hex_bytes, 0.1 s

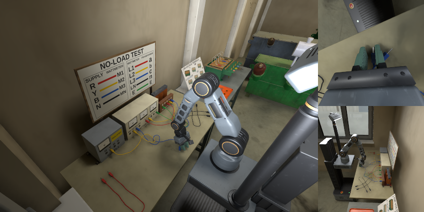R 187 850 637, 29 93 -23, -75 8 -65, 22. Base. Camera 872, 1 62 78, 100 -2 0

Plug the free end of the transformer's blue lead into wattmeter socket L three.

7C57FF7F6800800800C4B800800800
